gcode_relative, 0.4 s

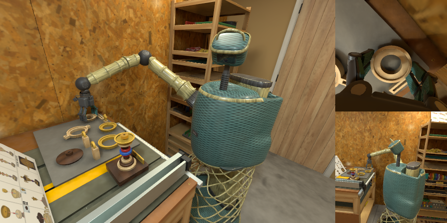R 811 -398 914, 0 0 -100, -63 -78 0, 90. Base. Camera 658 668 1401, -34 -84 -41, -93 36 4

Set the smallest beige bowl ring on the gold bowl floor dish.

G91 G1 X-14.1 Y43.9 Z45.1 A0.3 B0.0 C4.6 S80.4
